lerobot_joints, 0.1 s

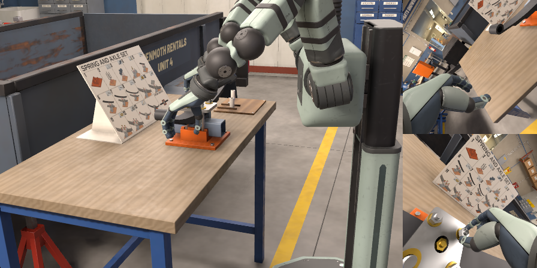R joints 146 7 46 119 64 -7 39, 477 -140 943, 2 -2 -100, 83 -55 3, 6, tips 11 26 104, 13 52 105, 6 38 52, -8 35 48. L joints 168 10 -44 116 -36 -22 -37, 433 381 998, 0 0 -100, -97 25 0, 40, tips 37 -22 103, 17 -75 105, 6 -75 107, -11 -74 102. Torso joints 634. Base. Camera 278 1467 1388, 10 -94 -34, -99 -10 -3
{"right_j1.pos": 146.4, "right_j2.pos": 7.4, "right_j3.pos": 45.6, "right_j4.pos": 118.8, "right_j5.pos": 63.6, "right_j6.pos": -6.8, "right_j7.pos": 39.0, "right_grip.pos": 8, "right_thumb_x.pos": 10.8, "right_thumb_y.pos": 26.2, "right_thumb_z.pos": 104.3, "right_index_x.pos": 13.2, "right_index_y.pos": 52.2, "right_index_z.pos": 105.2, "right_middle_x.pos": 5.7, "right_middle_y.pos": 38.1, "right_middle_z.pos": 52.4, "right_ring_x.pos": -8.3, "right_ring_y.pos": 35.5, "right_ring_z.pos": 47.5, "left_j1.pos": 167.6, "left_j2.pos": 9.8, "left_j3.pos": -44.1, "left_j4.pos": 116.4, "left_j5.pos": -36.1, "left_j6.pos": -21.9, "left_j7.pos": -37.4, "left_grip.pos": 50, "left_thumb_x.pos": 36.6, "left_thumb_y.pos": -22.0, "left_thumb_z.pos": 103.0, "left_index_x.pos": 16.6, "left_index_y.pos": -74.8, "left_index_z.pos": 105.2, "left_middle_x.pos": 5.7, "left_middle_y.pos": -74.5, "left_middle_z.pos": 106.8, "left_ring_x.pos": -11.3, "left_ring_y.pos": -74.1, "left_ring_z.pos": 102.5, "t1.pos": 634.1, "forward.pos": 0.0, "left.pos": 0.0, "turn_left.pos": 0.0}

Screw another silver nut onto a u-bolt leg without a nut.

{"right_j1.pos": 145.5, "right_j2.pos": 4.0, "right_j3.pos": 45.9, "right_j4.pos": 116.0, "right_j5.pos": 66.2, "right_j6.pos": -10.4, "right_j7.pos": 44.1, "right_grip.pos": 0, "right_thumb_x.pos": 17.0, "right_thumb_y.pos": 44.2, "right_thumb_z.pos": 97.4, "right_index_x.pos": 15.8, "right_index_y.pos": 35.4, "right_index_z.pos": 99.0, "right_middle_x.pos": 5.7, "right_middle_y.pos": 38.1, "right_middle_z.pos": 52.3, "right_ring_x.pos": -8.3, "right_ring_y.pos": 36.4, "right_ring_z.pos": 46.5, "left_j1.pos": 167.6, "left_j2.pos": 9.8, "left_j3.pos": -44.2, "left_j4.pos": 116.4, "left_j5.pos": -36.2, "left_j6.pos": -22.0, "left_j7.pos": -37.4, "left_grip.pos": 50, "left_thumb_x.pos": 36.7, "left_thumb_y.pos": -21.9, "left_thumb_z.pos": 102.9, "left_index_x.pos": 16.2, "left_index_y.pos": -74.0, "left_index_z.pos": 105.1, "left_middle_x.pos": 6.0, "left_middle_y.pos": -73.6, "left_middle_z.pos": 106.6, "left_ring_x.pos": -11.2, "left_ring_y.pos": -74.7, "left_ring_z.pos": 102.5, "t1.pos": 634.2, "forward.pos": 0.0, "left.pos": -0.1, "turn_left.pos": 0.0}
